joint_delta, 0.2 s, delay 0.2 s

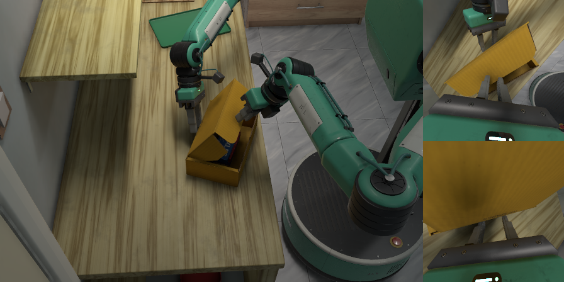R joints 81 16 -97 72 -71 57 65, 657 59 65, -8 51 -85, 32 82 47, 40. L joints 93 48 -98 129 60 -69 21, 532 132 175, 48 -20 -86, -83 -43 -36, 18. Torso joints 600. Base. Camera 686 908 1048, -6 -63 -78, -100 8 0

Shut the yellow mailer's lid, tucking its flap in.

R542513509548505519548464 L487488492481508500491500 B500500500
